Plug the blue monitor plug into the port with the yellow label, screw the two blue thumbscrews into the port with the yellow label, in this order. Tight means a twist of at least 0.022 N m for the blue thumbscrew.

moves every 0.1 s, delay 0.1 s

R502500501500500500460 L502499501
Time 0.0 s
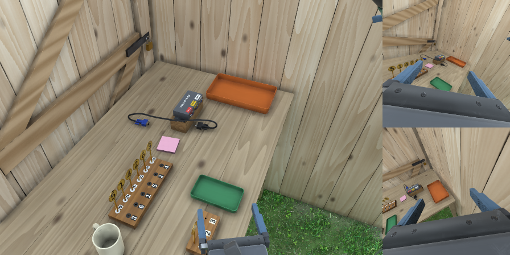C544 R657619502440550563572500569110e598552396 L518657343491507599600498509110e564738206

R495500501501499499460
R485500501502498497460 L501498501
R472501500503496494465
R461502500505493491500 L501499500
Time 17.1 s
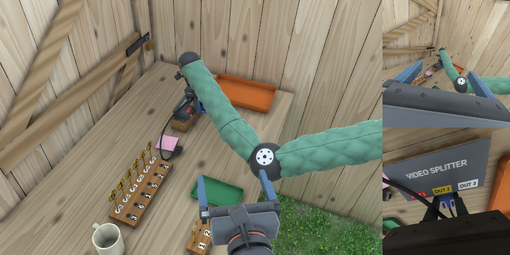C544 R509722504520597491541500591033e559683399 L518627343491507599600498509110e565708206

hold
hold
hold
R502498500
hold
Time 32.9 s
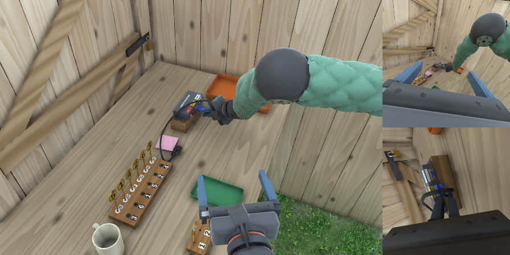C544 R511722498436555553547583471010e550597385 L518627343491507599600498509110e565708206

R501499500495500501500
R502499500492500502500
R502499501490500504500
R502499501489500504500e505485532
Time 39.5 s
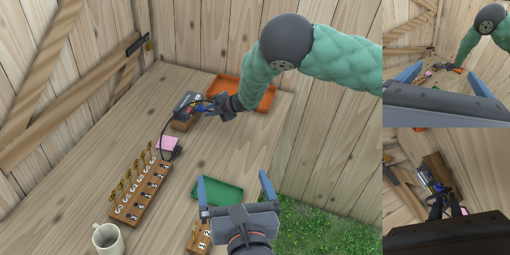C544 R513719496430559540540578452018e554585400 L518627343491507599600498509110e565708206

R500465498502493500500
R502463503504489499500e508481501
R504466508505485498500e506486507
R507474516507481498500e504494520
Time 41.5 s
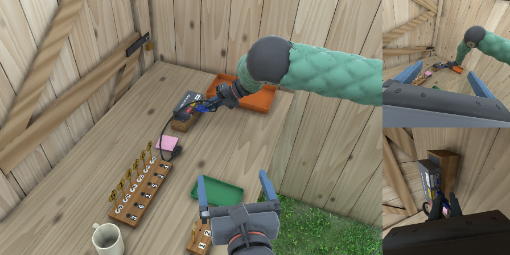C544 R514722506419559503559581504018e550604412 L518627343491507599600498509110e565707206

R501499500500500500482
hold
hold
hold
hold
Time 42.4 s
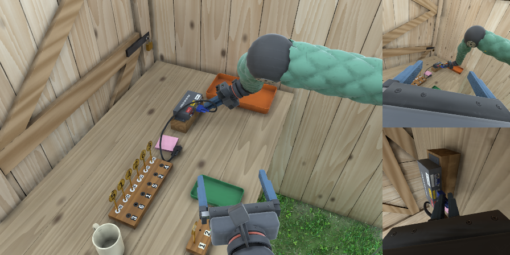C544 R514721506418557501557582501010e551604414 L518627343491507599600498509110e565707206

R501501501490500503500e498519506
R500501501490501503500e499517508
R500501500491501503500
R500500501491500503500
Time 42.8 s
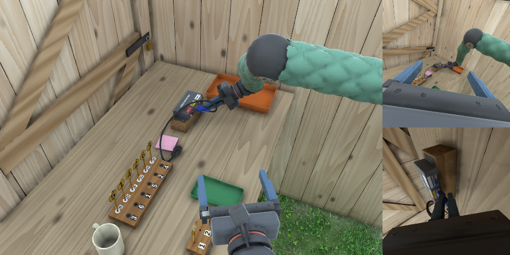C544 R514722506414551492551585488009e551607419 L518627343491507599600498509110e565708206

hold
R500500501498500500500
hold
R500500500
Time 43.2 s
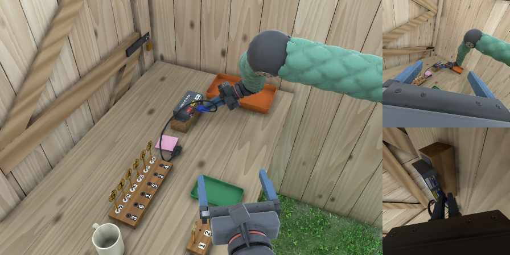C544 R514722506412547488548586481009e552607424 L518627343491507599600498509110e565708206

R501499500500500500500
hold
hold
R501499501
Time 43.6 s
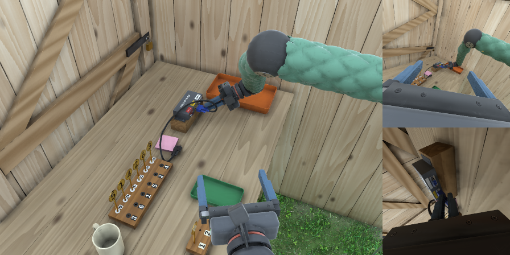C544 R514722506412546488548586481009e552607424 L518627343491507599600498509110e565708206

R501499501500500499510
R501499501500500500509
hold
hold
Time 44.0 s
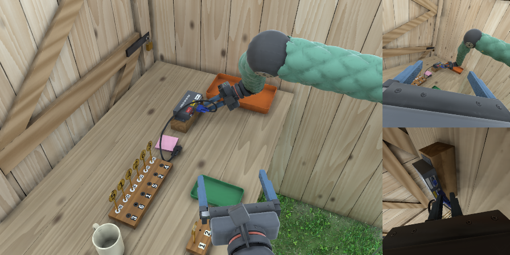C544 R514722506412546488548586482018e552607424 L518627343491507599600498509110e565708206

hold
R504499500499500499500
R508498499
R509492500
R508485502
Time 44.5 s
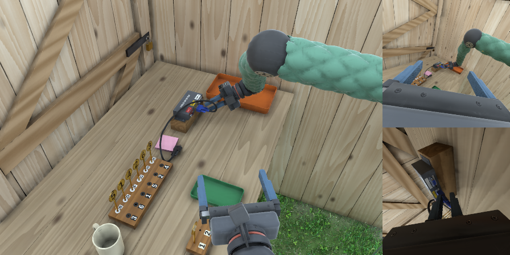C544 R516722506413547488548585481018e552607424 L518627343491507599600498509110e565708206

R509476504500501499500
R511467504501501498500
R512467502502503495500
R512472499504505490540
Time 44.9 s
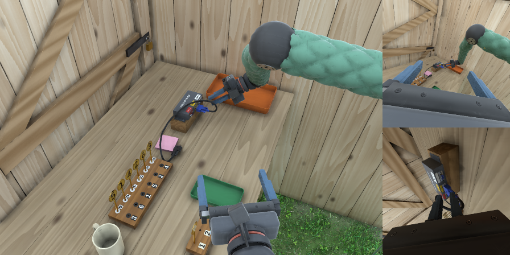C544 R519712507413548489550585481018e553599422 L518627343491507599600498509110e565708206

R511479497505506487540
R510481497506507486540
R510483497506507486540
R510483496506507485522e501487463
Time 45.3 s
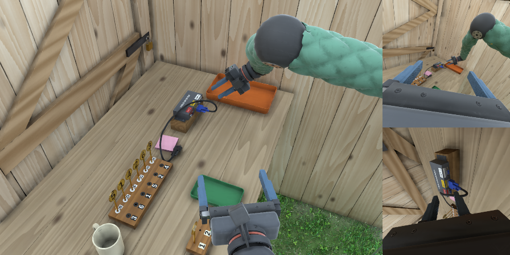C544 R524702506423563501562576482048e553590407 L518627343491507599600498509110e565708206

R512483497506508485500e505479470
R512483497505507486500e508473477
R512482497505507486500e510472481
R511482497506507486500e512473481
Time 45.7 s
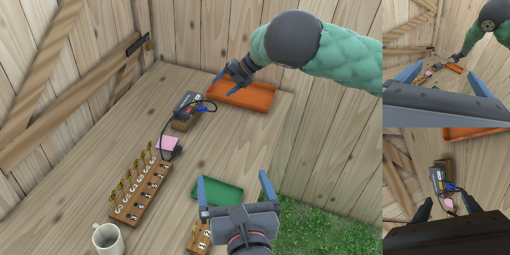C544 R528695504439578514575563480070e555579394 L518627343491507599600498509110e565707206

R511482496506507486500e513473483
R511484497505506487500e512476488
R507488498503504491500e507486493
Re501498498
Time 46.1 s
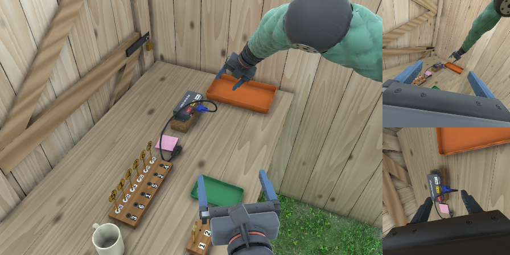C544 R533687502458587527584548476070e562565386 L518627343491507599600498509110e565708206

R502499501
R502500501500500500500
hold
hold
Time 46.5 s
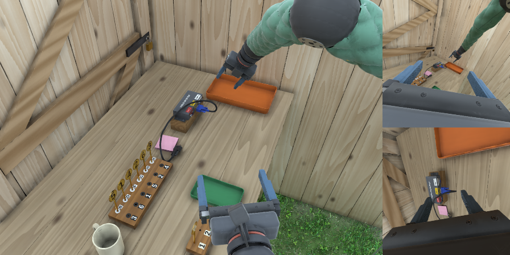C544 R533686502461588528586546476070e563564385 L518627343491507599600498509110e565708206

hold
hold
hold
hold
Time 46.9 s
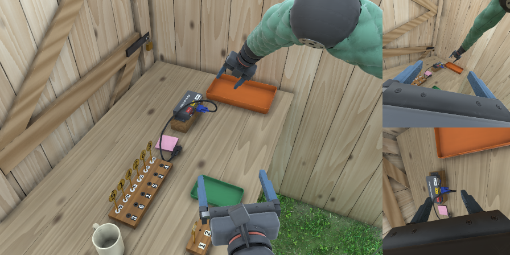C544 R533686502461588528586546476070e563564385 L518627343491507599600498509110e565708206

hold
hold
hold
hold
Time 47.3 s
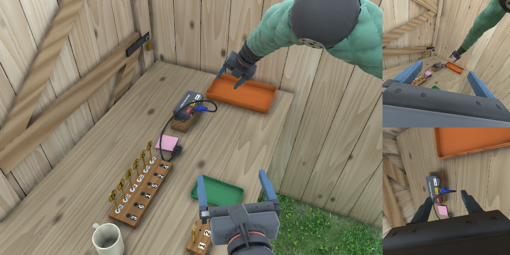C544 R533686502461588528586546476070e563564385 L518627343491507599600498509110e565708206

hold
hold
hold
hold
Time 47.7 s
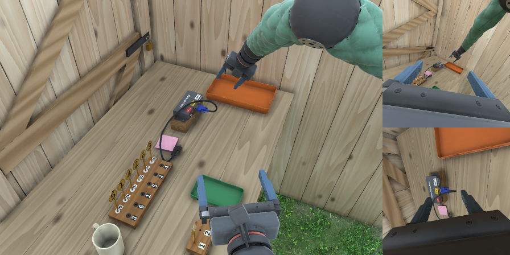C544 R533686502461588528586546476070e563564385 L518627343491507599600498509110e565708206

done
